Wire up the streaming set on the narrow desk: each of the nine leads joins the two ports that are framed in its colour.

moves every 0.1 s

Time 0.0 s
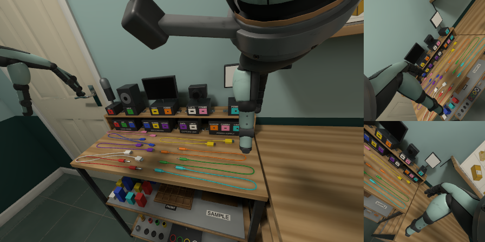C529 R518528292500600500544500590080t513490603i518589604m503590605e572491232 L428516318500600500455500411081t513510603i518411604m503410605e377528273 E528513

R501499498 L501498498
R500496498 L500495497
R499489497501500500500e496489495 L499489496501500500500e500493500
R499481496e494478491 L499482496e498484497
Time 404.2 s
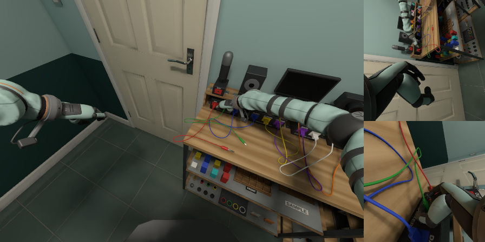C548 R554629383518590540409500542004t515527590i515552592m505536560e597562296 L425585324483590541407500462011t514477590i515444591m506463562e369526242 E500541

Rt499496501i499504500
Rt500499500
Ri500499500
Ri500499500
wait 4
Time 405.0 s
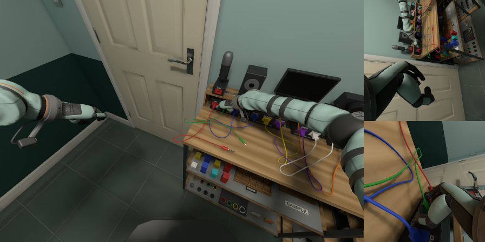C548 R554629383518590540409500542008t515525590i515554592m506537563e597562296 L425585324483590541407500462011t514477590i515444591m506463562e369526242 E500541

R498497495
R496495492t500502500i500497500
R495494491500501500500t500504500i501495500
R496494492
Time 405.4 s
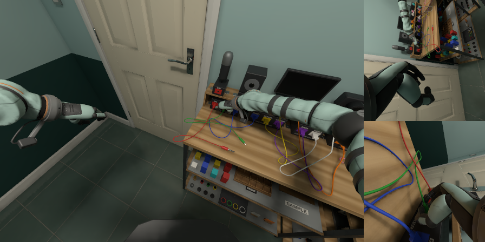C548 R552628380519590540410500543005t515526590i515552592m506537563e598559295 L425585324483590541407500462011t514477590i515444591m506463562e369526242 E500541

Ri501495500
Rt500502500i501495500
R501499500t500502500i500495500
R502499502t500503500i500495500
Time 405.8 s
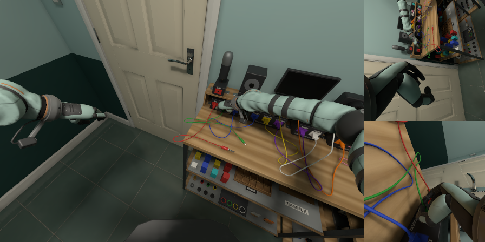C548 R552628380519590540410500543000t515529590i516546592m506537563e599558295 L425585324483590541407500462011t514477590i515444591m506463562e369526242 E500541

R502499502t500504500i499500500
R502499502t500503499i501496498m500500499
R504499504t501508496i502492495m500500497
R504499505t501511494i503488493
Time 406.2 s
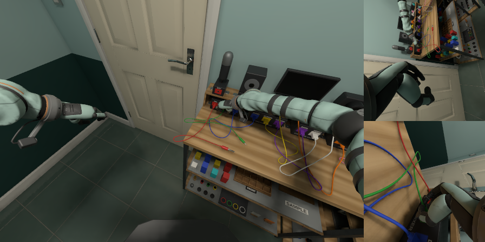C548 R553628381519590540410500543000t516531591i517545592m506537562e598560296 L425585325483590541407500462011t514477590i515444591m506463562e369526243 E500541

R504499505m500500497
R504498505i500490494m500500497
Rt500510495
R505498505m500500497
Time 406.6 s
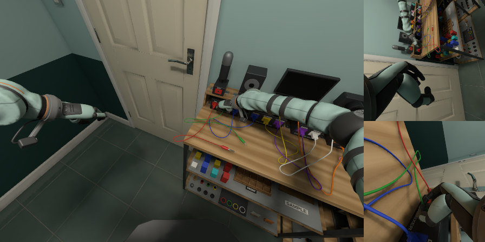C548 R553628382519590540410500543000t516531590i516544591m506537558e598561297 L425585325483590541407500462011t514477590i515444591m506463562e369526243 E500541

hold
hold
R504498502m500500498
R503498499
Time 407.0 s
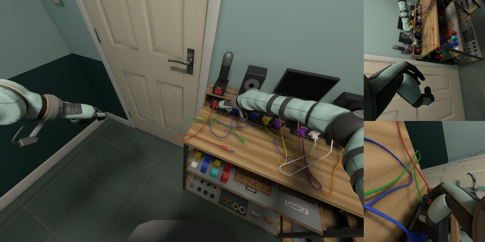C548 R553628382519590540410500543000t516531590i516544591m506537556e598561297 L425585325483590541407500462011t514477590i515444591m506463562e369526244 E500541

R502498498
R501498497m500500498
Rt500507497i501494496m500500501
Rt500500499i500502499m500500505
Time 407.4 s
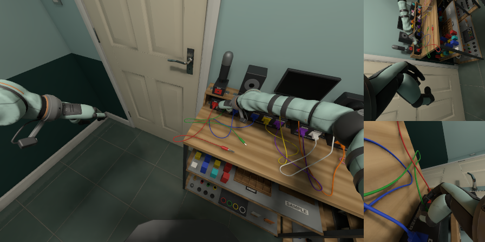C548 R552628381519590540410500543000t515531590i516544591m506537554e598559295 L425585324483590540407500462011t514477590i515444591m506463562e369526242 E500541

Rt499496500i499507500m499501506
Rt499495501i499507500m499500507
Ri499507500
Ri500503501m500499503
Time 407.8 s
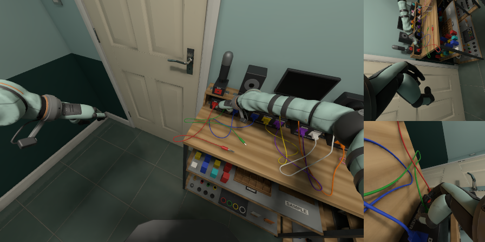C548 R553628381519590540410500543004t514527590i515552591m505537561e598559296 L425585324483590541407500462011t514477590i515444591m506463562e369526242 E500541

Ri500501500
R499497497i500499500
R496492490e502488501
R492485482e506480499
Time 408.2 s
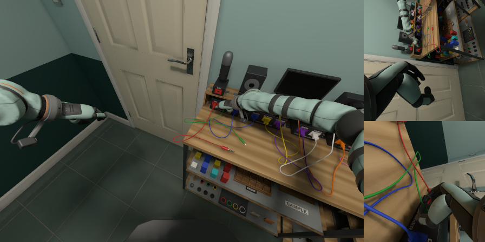C548 R552627380519590540410500543006t514526591i515553592m505536563e599557295 L425585324483590541407500462011t514477590i515444591m506463562e369526242 E500541

R488476474t501501500
R486470469499501500500t500497500i499503500
R489474467499507499500t500495500i499505500
R493480468499513500500
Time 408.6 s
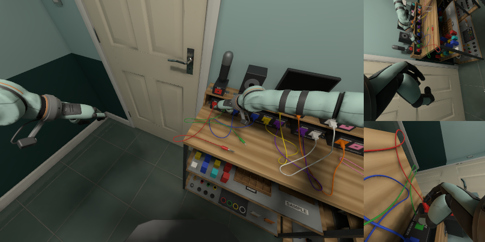C548 R547617367521590539412501547009t514524591i515555592m505536563e605547292 L425585324483590541407500462011t514477590i515444591m506463562e369526242 E500541

R496487474500519500500
R499492479500524500500
R499494481500526500500
R499495481500526500500
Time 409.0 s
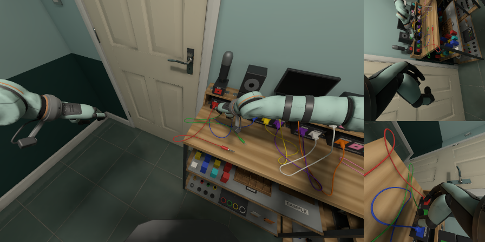C548 R546613357533590530432501573013t514521591i514557592m505536563e607548290 L425585324483590541407500462011t514477590i515444591m506463562e369526242 E500541

R499496481500526500500
R500496481500526500500
R500497480500526500500
R500499480500526500500
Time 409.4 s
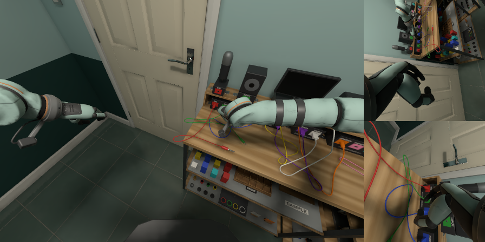C548 R546612349540590518460500592013t514521591i514557592m505536563e603549293 L425585324483590541407500462011t514477590i515444591m506463562e369526242 E500541

R500500481500526500500
R501500481500526500500e480496513
R501501481499526499500
R501501481499526499500
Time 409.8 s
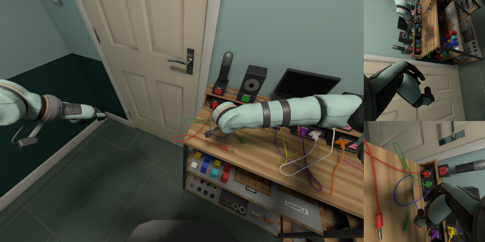C548 R547612340544590499502500600013t514521591i514557592m505536563e596548298 L425585324483590541407500462011t514477590i515444591m506463562e369526242 E500541

R501503481499526500500
R501505482499525500500
R501506484500522500500
R501509486500517500500
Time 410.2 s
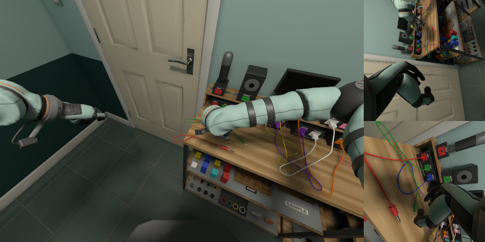C548 R547615332541590484538500593013t514521591i514557592m505536563e587545302 L425585324483590541407500462011t514477590i515444591m506463562e369526242 E500541

R501516488499510500500
R502522490
R501520494
R501515497
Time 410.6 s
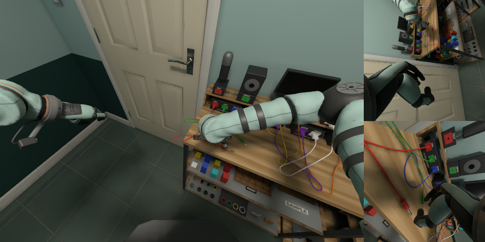C548 R547623328539590479546501589013t514521591i514557592m505536563e584548304 L425585324483590541407500462011t514477590i515444591m506463562e369526242 E500541

R501507499
hold
hold
hold
hold
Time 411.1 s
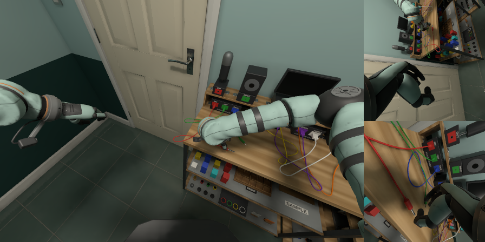C548 R547625328539590479545501589013t514521591i514557592m505536563e584550304 L425585324483590541407500462011t514477590i515444591m506463562e369526242 E500541

R499509500501501500500
R497518501
R497521501
R499520501501500500500
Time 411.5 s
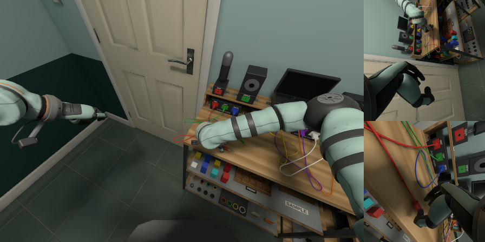C548 R546633329539590479546500589013t514521591i514557592m505536563e582555304 L425585324483590541407500462011t514477590i515444591m506463562e369526242 E500541

R500515500
R501510499
R501504499
hold
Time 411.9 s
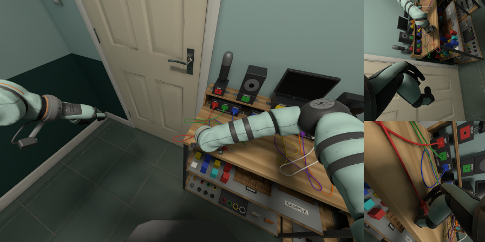C548 R546637329539590480546499589013t514521590i514557591m505536563e581559304 L425585324483590541407500462011t514477590i515444591m506463562e369526243 E500541

hold
Rt500503500i500497500
Rt501505500i501495500
hold
Ri501495500
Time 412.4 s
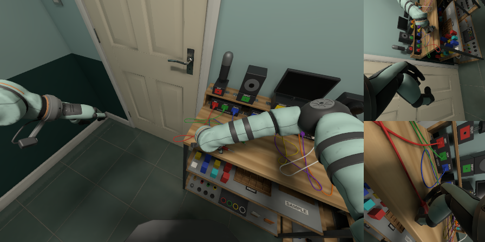C548 R546637329539590480546499589008t514525590i515554591m505536563e581559304 L425585325483590541407500462011t514477590i515444591m506463562e369526243 E500541

Ri500496500
Rt500501500i500496500
Rt500502500i500496500
Rt500499500i500500501
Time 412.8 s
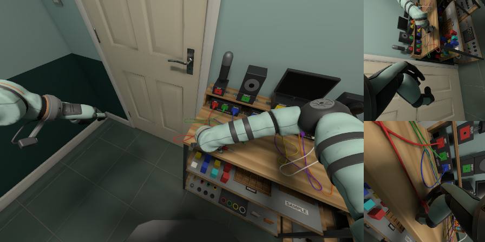C548 R546637329539590480546499589004t514527590i515551591m505536563e581559304 L425585325483590541407500462011t514477590i515444591m506463562e369526243 E500541

Rt500500499i500499499m500500499
Rt501503498i501496498m500500498
Rt501505498i501495498m500500497
Rm500500497
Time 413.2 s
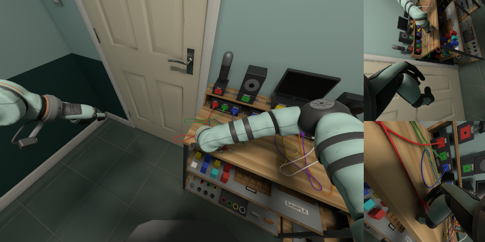C548 R546637329539590480546499589003t515527589i515549590m505536560e581559304 L425585324483590541407500462011t514477590i515444591m506463562e369526243 E500541

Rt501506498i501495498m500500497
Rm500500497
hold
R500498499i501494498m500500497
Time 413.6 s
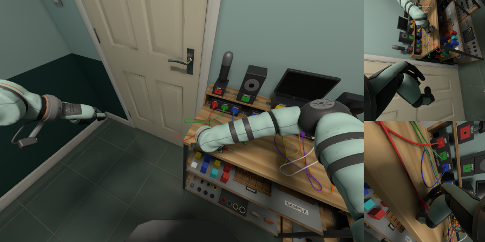C548 R546637329539590480546499589003t515528589i516550590m505536557e581559304 L425585324483590541407500462011t514477590i515444591m506463562e369526243 E500541

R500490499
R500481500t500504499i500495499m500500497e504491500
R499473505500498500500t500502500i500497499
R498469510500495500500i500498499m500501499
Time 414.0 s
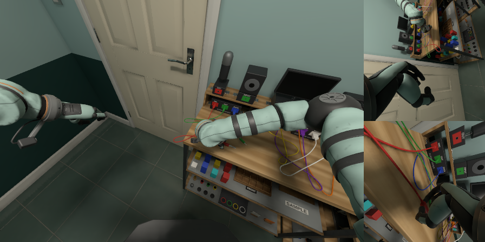C548 R545629331539590481544499590003t515527590i515549591m505536554e582555304 L425585324483590541407500462011t514477590i515444591m506463562e369526242 E500541

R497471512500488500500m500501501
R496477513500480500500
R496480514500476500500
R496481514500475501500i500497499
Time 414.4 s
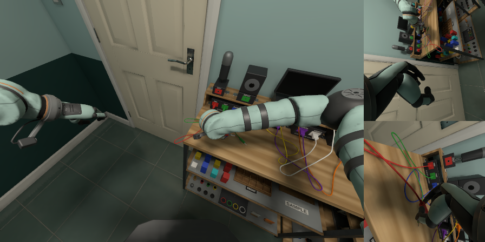C548 R543620337543590491520500598004t515527590i515550591m505537555e587551302 L425585324483590541407500462011t514477590i515444591m506463562e369526242 E500541

R496482515500475501500t501504498i501496498
R496483516500475500500m500500499
R496484517500475500500t501505498i501495498m500500498
R495485517500475501500t500506497i501494497
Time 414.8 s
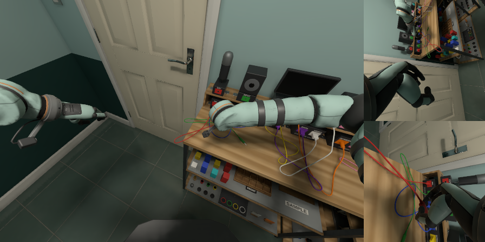C548 R540612346542590509478500598004t515527590i515549591m505537554e595550298 L425585324483590541407500462011t514477590i515444591m506463562e369526242 E500541

R495486518500474501500
R495488520500474500500t500507497i501493497
R495491520500475500500
R495493521500475501500
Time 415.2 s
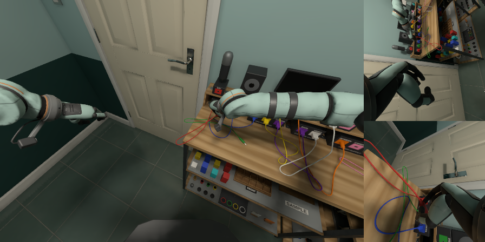C548 R537608355536590524443501582004t515527590i515549592m505537553e600548295 L425585324483590541407500462011t514477590i515444591m506463562e369526242 E500541

R495495522499475501500
R496497522499475501500
R496498521500476501500
R496499520500478501500
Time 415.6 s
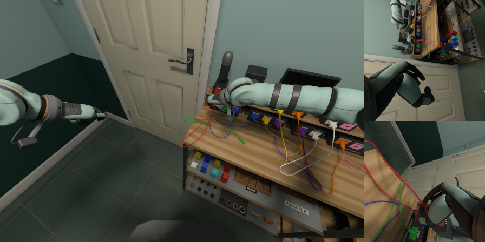C548 R535607364526591533420501560004t515527590i515549592m505537553e601548295 L425585324483590541407500462011t514477590i515444591m506463562e369526242 E500541

R498499520500483501500
R500498521501488501500e489499507
R503498521501493500500
R507498520
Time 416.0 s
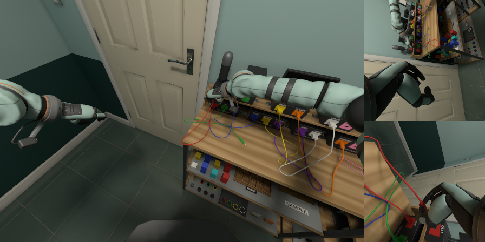C548 R534607374518591537410500543004t515527590i515549592m505537553e597548297 L425585324483590541407500462011t514477590i515444591m506463562e369526242 E500541

R508499515
R506498509
R503498504t501506498i501494497
Rt501504499i501496498
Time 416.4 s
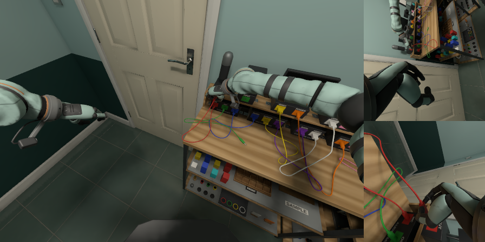C548 R537607379518591537410500543004t515527591i515549592m505537553e595549299 L425585324483590541407500462011t514477590i515444591m506463562e369526242 E500541

Rt501503499i501497498m500500501
Rm500500502
hold
Rt500503499
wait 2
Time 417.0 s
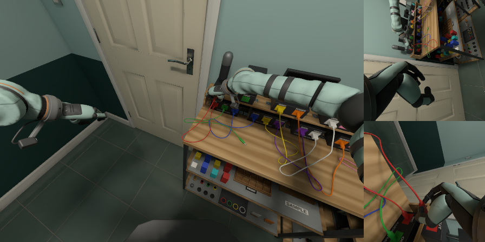C548 R537607379518591538410501543004t515527591i516549591m505537555e595549299 L425585324483590541407500462011t514477590i515444591m506463562e369526242 E500541

R502496501502499500500
R503494504503499500500
hold
R501498500
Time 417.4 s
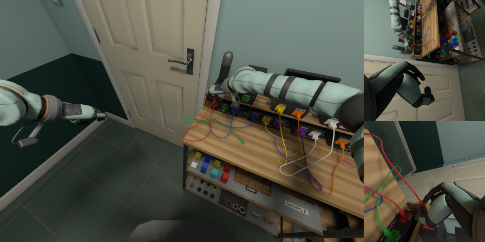C548 R537606381518590540409499542004t515527591i516549591m505537555e595549299 L425585324483590541407500462011t514477590i515444591m506463562e369526242 E500541

hold
R500498499
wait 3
R501498499500499499500t500506498i501495498
R501497500t500507497i501494497m500500499
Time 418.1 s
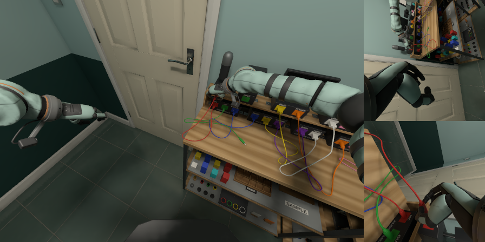C548 R537606381518590540409500542004t515527591i516549591m505537555e595549299 L425585324483590541407500462011t514477590i515444591m506463562e369526242 E500541

R502497502
R502498502t500507497i500493497m500500498
R502499502
R502499502
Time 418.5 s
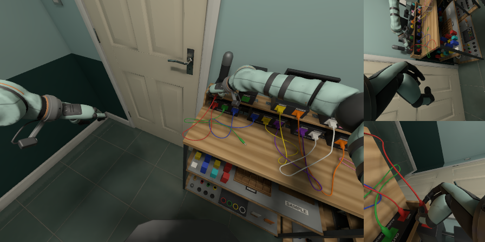C548 R538606382519590540409500541003t515527591i515549592m505537553e594550299 L425585324483590541407500462011t514477590i515444591m506463562e369526242 E500541

hold
R501498500
hold
hold
